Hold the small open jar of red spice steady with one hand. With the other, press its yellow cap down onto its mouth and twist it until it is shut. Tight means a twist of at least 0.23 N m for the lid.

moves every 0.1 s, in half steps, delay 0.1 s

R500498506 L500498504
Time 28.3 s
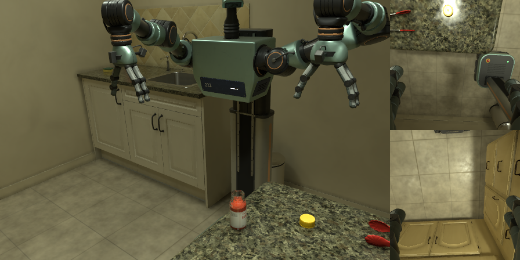C521 R446562495500600500576500435126t500425646i512574647m488574647e467523570 L582561461500600501424500565126t500575645i512426647m488426647e635522518

R500496506e500502500 L500494504
R500488506e500486500 L500484504e498484500
R502472508e502470502 L500472504e498472500
R502460508e498470498 L502460506e498460500
R500448508e496476494 L500448506e496446502
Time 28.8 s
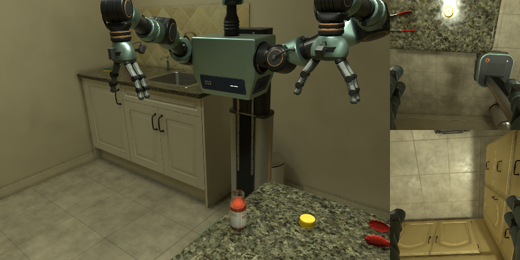C521 R446557496500600500576500435126t500425646i512574647m488574647e467519570 L582557461500600501424500565126t500575645i512426647m488426647e635517518

R500440506e492478492 L500438504e492434506
R500446506e496468496 L500444502e494440502
R500452506e500458498 L500450504e496450500
R500452506e500456500 L500450504e498450500
R502450506e500454500 L500450504e498448500
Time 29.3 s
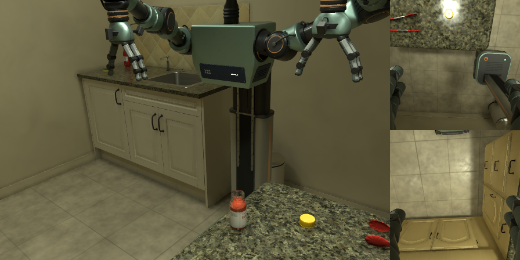C521 R445543495500600500576500435126t500425646i512574647m488574647e467510569 L582543461500600501424500565126t500575645i512426647m488426647e634503518

R500450506e500454500 L500448504e496448500
R500452508e500452500 L500452506e498452498
R500450506e500454500 L500448504e498448500
R500452506e500454500 L500452504e498452498
R500450506e500452500 L500448504e496448500
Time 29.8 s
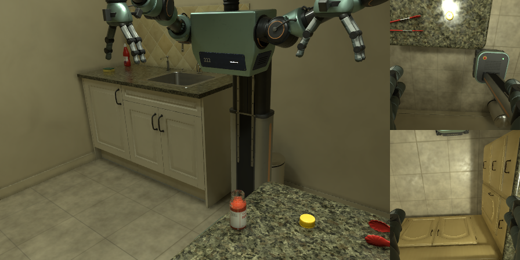C521 R445530495500600500576500435126t500425646i512574647m488574647e467497569 L582530461500600501424500565126t500575645i512426647m488426647e634491518

R500452508e500452500 L500452504e498452498
R502458508e502444502 L500456504e500458496
R502470506e506440506 L500468504e502472494
R502484506 L500482504
hold
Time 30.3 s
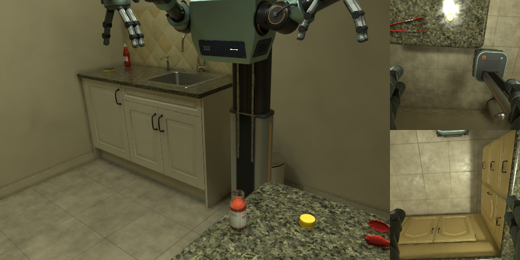C521 R446521495500600500576500435126t500425646i512574647m488574647e467484570 L582521461500600501424500565126t500575645i512426647m488426647e635482517

hold
hold
L500496506
Rt500501500i500499500m500499500 Lt500499500i500501500m500501500
R500498508t500509500i500491500m500491500 L498500504500498504500t500491500i500509500m500509500
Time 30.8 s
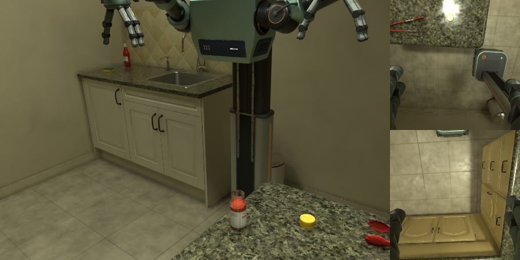C521 R445522495500600500576500435126t500425646i512574647m488574647e467484569 L582521461500600501424500565126t500575645i512426647m488426647e635482518

R500502506498502498500t500512500i500488500m500488500 L492504498502492508500t500488500i500512500m500512500
R498508502496502494500t500511500i500489500m500489500 L480512488504484516500t500489500i500511500m500511500
R496512496494504492500t500508499i500490499m500490499 L466520480508474526500t500491500i500511500m500511500
R494518494492506488500t500507500i500489500m500489500 L452528472512462538500t500493500i500511500m500511500
R492524490490508484500t500506500i500489500m500489500e470556486 L442534465518452548500t500494500i500511500m500511500
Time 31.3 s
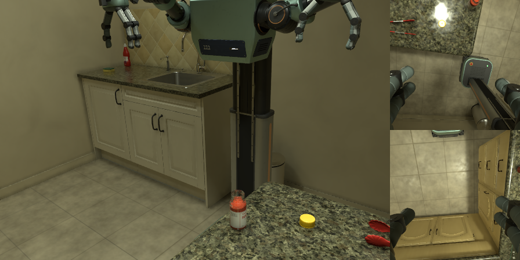C521 R445524493506600497574494433100t500440646i512557647m488557647e465486569 L575526457482598505415482550099t500560646i512443647m488443647e635487515

R492528488490510480500t500506500i500489500m500489500e470560492 L436538459522446552500t500494500i500511500m500511500
R494536486488512478500t500507500i500496500m500496500 L436540457528444552500t500494500i500504500m500504500
R494534486488512476500t500507500i500496500m500496500 L438536459532446552500t500493500i500504500m500504500
R496538490488512476500t500508500i500497500m500497500 L440536461534446552500t500492500i500503500m500503500
R494538494490514476500t500505501i500492500m500492500 L442534461536446550500t500499500i500505500m500505500
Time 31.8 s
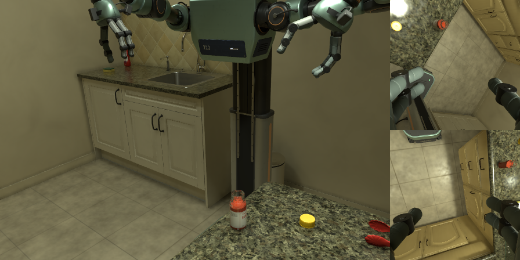C521 R443533488524596486564474428080t500450646i512547647m488547647e458500568 L558536445437577508422437497081t500550646i512453647m488453647e635504508

R498540498490514476500t500500499i500498500m500498500 L446534460540448550500t500488500i500514499m500514499
R498542500492514474500t500500499 L452534458542448550500t500498500i500501500m500501500
R500544502494512474500t500512499i500492499m500492499 L458532458544450548500t500490499i500506499m500506499
R500542502496512474500t500502500i500502500m500502500 L464530458544452546500t500503499i500494500m500494500
R500544506496514474500i500502500m500502500 L466532458546454548500
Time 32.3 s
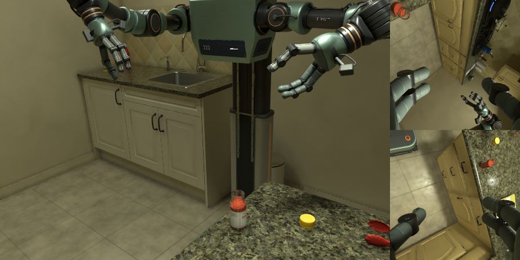C521 R443544486542588476547457423065t500458645i512540646m488540646e452516569 L545544432410543496467425443065t500542646i512460646m488460646e633523506

R500544508498514474500 L470532458548456550500
R500544508498514474500 L472530458550456550500t500502500
R500542506498514474500 L474530460550456548500
R502542508498512474500 L476528462548458548500
R502544508498514474500 L476530464550460550500
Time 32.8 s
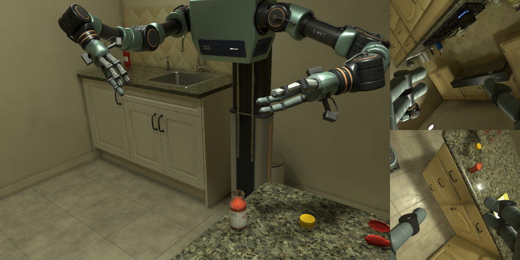C521 R443555486557576469527447420074t500454645i512545647m488545647e449530572 L537552420405509470523457413074t500547645i512455646m488455646e629544509

R502542508500514474500 L478530464552462550500
R504542508500514474500 L480532466552460550500
R502542508500514474500 L480534464552460550500
R502542508498516474500 L482532468550462548500
R502540508500516476500 L484530470546462546500
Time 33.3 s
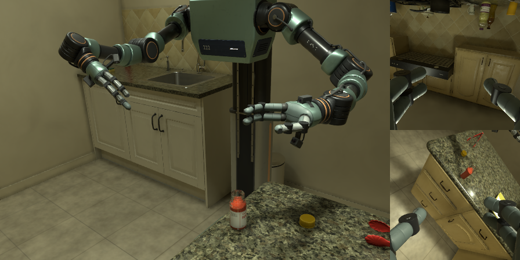C521 R444566487568561460503443418075t500453645i512545647m488545647e447541577 L532561409421491439559516421074t500547645i512455646m488455646e618562513

R502540508500516476500 L488528476542466542500
R504540508500516476500 L490524480538468540500
R504540508500516476500 L492520484534472534500
R504538508500516476500 L494522488532474532500
R502538508500518476500 L494522490534472536500
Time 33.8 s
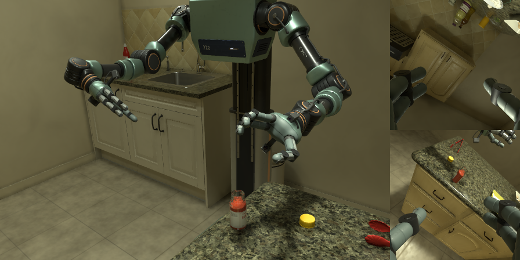C521 R445576487574546450480445419075t500453645i512545647m488545647e448552582 L530568402444493418564559451074t500547645i512455646m488455646e606573517

R502538508500518476500 L492526490538468542500
R504538510500518476500 L490528490542464548500
R502534508500518476500 L490530492544464550500
R504538508502518476500 L488530494548462552500
R502534508500518478500 L488528498548462552500
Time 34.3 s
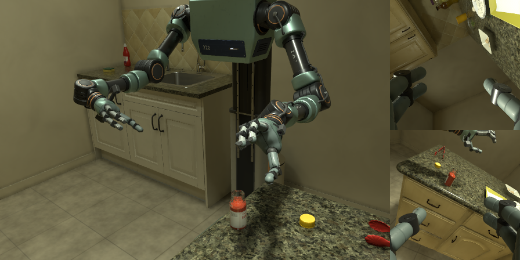C521 R446587488572529438454454424075t500453645i512545647m488545647e451563588 L528577398474513404536593503074t500547645i512455646m488455646e591580519

R504536510502518478500 L488528502550462554500
R504534510502518478500 L488526506552462552500
R504534508502518476500 L486526512552460552500
R504534508500518476500 L486526518554460550500
R504534510502518478500 L486526524554460546500
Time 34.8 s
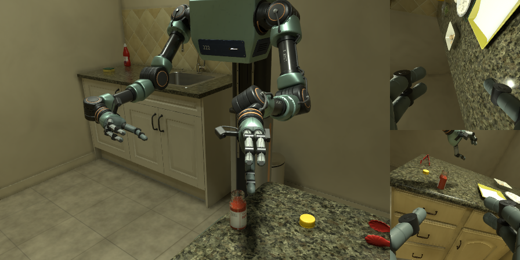C521 R446595489567517428436465432075t500453645i512545647m488545647e454571594 L525585400492545411489588546074t500547645i512455646m488455646e575578515

R504532510502520478500 L486522528554458544500
R504530510502520478500 L488522536556456541500
R506530510502518478500 L488520544556456537500
R506530510504518478500 L488520552558454533500
R504532510504518478500 L491520558560452529500
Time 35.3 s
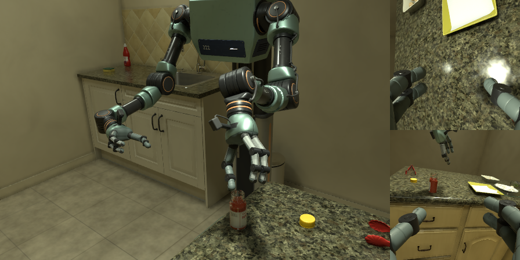C521 R447604490556507418420481443075t500453645i512545647m488545647e460579600 L522592410499581442440546566074t500547645i512455646m488455646e564570507

R502530510502518478500 L493518564562450525500
R502528510502518480500 L497518570562450519500
R504524510504516482500 L501518570558456513500
R504518508502514486500 L505516562548464506500
R502512508502510490500 L506512550536472502500
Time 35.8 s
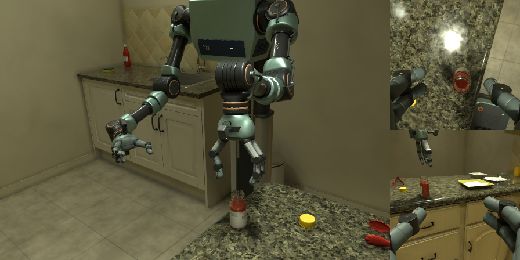C521 R447611492545501410411496455075t500453645i512545647m488545647e466583605 L521598427500599488412505548074t500547645i512455646m488455646e559561501

R502508506500506492500 L504508536526480500500
L502504520514490500500
R500500502500502498500 L500500508
hold
hold
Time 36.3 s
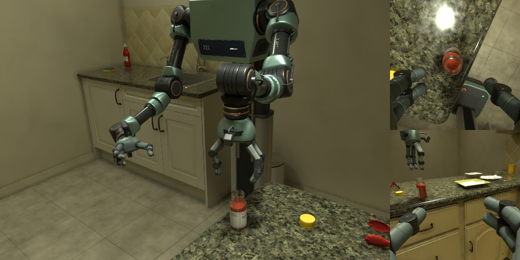C521 R447613492541500409409500459075t500453645i512545647m488545647e467584606 L521599432500600500408500539074t500547645i512455646m488455646e558559500

R502496504
hold
hold
L500496506
hold
hold
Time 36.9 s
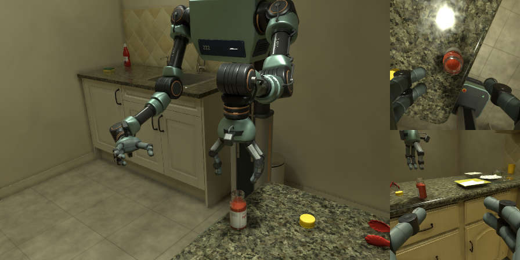C521 R447612492541500409409500459075t500453645i512545647m488545647e467584606 L521599432500600500408500539074t500547645i512455646m488455646e558559500

hold
L504510500t500499500i500501500m500501500
L504526496t500495500i500504500m500504500
L506548494t500496500
L506562494t500495500i500505500m500505500
L504568498t500495500i500505500m500505500
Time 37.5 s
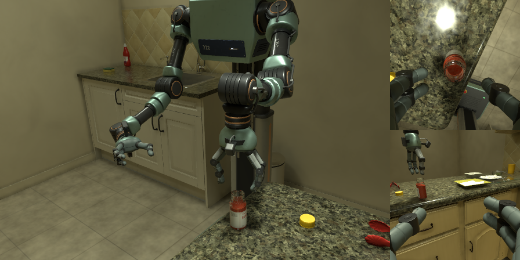C521 R447612492541500409409500459075t500453645i512545647m488545647e467584606 L522608431500600500408500539067t500543645i512459646m488459646e559560501

L502566500t500495500i500505500m500505500
L500552502t500495500i500505500m500505500
L500538504t500495500i500505500m500505500
L500518504t500498500i500501500m500501500
Lt500493499i500505499m500505499
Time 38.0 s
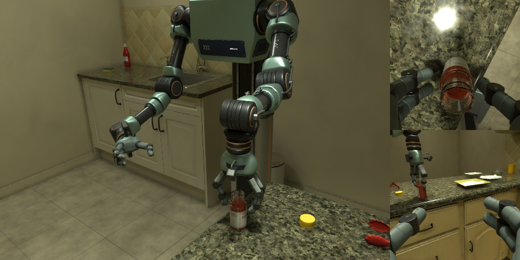C521 R447612492541500409409500459075t500453645i512545647m488545647e467584606 L522621430500600501408500539054t500536645i512465647m488465647e558561502

Lt500498500i500502500m500502500
Lt500493499i500506499m500506499
Lt500496501i500504501m500504501
Li500504500m500504500
Lt500496501i500504501m500504501
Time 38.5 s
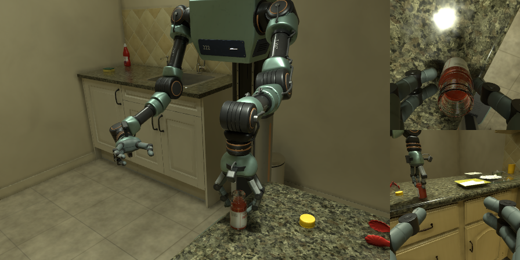C521 R447612492541500409409500459075t500453645i512545647m488545647e467584606 L522621430500600500408500539043t500530646i512470646m488470646e558561502

Lt500501500i500505500m500505500
Li500505500m500505500
Li500505500m500505500
Li500505500m500505500
Li500505500m500501500
Li500505500m500499500
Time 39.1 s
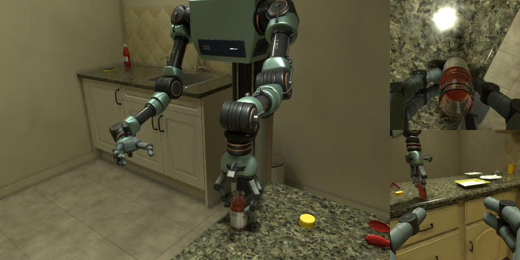C521 R447612492542500409409500458075t500453645i512545647m488545647e467584606 L522621430500600500408500539038t500532646i512478647m488476647e558561502

Lt500496499i500502499m500503499
Lt500490498i500505498m500507498
Lm500508498
Lm500506498
Lt500491498i500506498m500507498
Lt500489497i500508498m500508498
hold
Lt500488497m500509498
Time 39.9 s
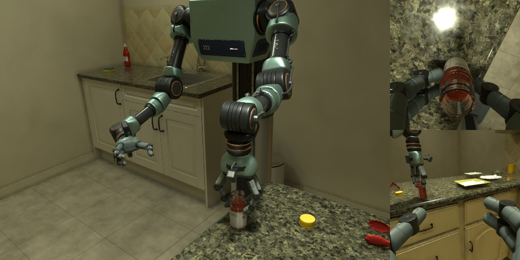C521 R447612492541500409409500458075t500453645i512545647m488545647e467584606 L522621430500600500408500539035t500529645i512478646m488477646e558561502

Li500509498
hold
L500494504t500488497i500509497
Lt500487497m500510497
Li500510497
hold
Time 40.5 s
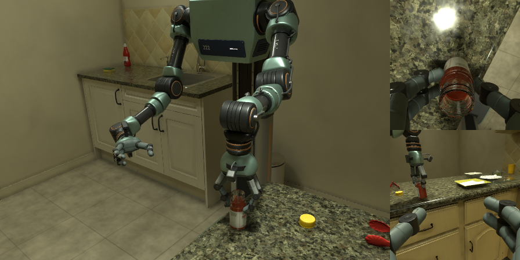C521 R447612492542500409409500458075t500453645i512545647m488545647e467584606 L522621430500600500408500539034t500529645i512478646m488477646e558562502

hold
L500486504t500486496m500511497
L500472506500502500500i500511497
L490452512500506500500
L474440522500510500500t500485496
L444444541498516500500m500512497
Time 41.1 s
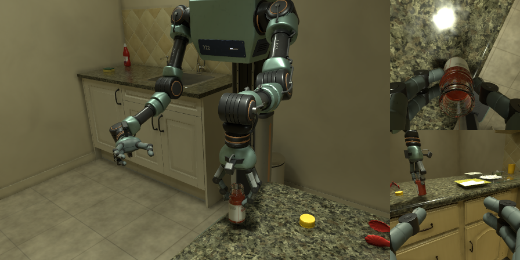C521 R447612492542500409409500458075t500453645i512545647m488545647e467584606 L519611433500600500410500544034t500529645i512478647m488478646e558562502

L423460557500522500500
L409478565500526500500
L409488565500528500500
L409496567500530500500
L411496565500532500500
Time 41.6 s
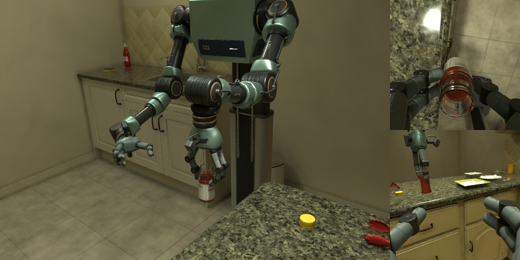C521 R447612492541500409409500459075t500453645i512545647m488545647e467584606 L498608447500600500422500562034t500529645i512478647m488478647e544564510

L413496563500532500500
L411496563500532500500
L409496565500532500500
L409496565500530500500
L413496565500528500500
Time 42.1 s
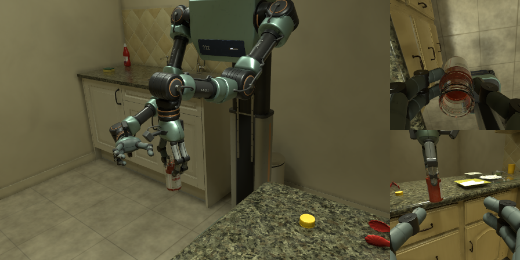C521 R447612492541500409409500459075t500453645i512545647m488545647e467584606 L475608462500600500442500581034t500529645i512478647m488478647e529561519

L413496563500526502500
L423496557500522502500
L432496551500518502500
L452496536500512500500
L472496522
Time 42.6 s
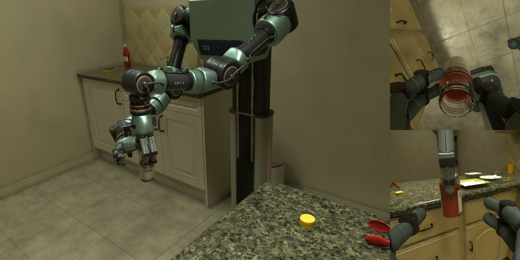C521 R446612492541500409409500459075t500453645i512545647m488545647e467584606 L455608476500600500458500591034t500529645i512478647m488478647e518552525

L490496510
L500498506500500502500
L504496502
hold
hold
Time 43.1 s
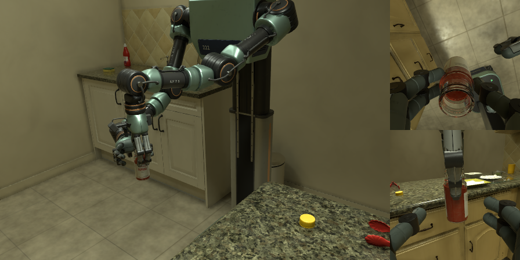C521 R447612492541500409409500459075t500453645i512545647m488545647e467584606 L454608477500600500458500591034t500529645i512478647m488478647e517551525

hold
L504496500
L506498500
hold
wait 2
R506496492
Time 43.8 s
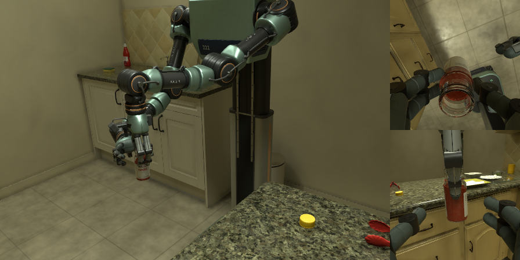C521 R447612492541500409409500459075t500453645i512545647m488545647e467584606 L454608476500600500458500591034t500529645i512478647m488478647e518551525

R512494482t500507500i500495500m500495500
R520492466t500503500i500497500m500497500
R524492454t500505500i500495500m500495500
R524492450t500505500i500495500m500495500
R524494454i500495500m500495500
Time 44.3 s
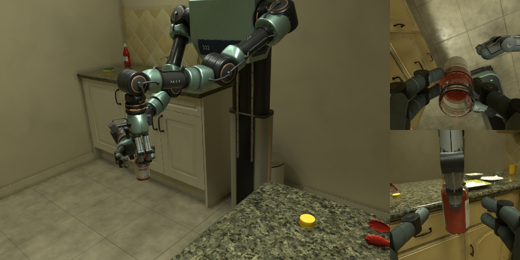C521 R451611483542499409409500458065t500459646i512540647m488540647e466579598 L454608476500600500458500591034t500529645i512478647m488478647e518551525

R520498466t500505500i500495500m500495500
R516496476t500505500i500495500m500495500
R508496490t500508499i500494499m500494499
Rt500518496i500486497m500486497
Rt500505499i500496499m500496499
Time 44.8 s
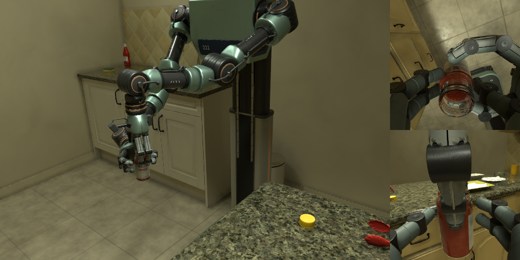C521 R453611477541500409409500459045t500470645i512532646m488532646e464574592 L454608476500600500458500591034t500529645i512478647m488478647e518551525

Rt500501501i500498501m500498501
Rt500502501i500499501m500499501
Rt500516496i500488498m500488498
Rt500528490i500479494m500479494
Rt500530487i500478493m500477493
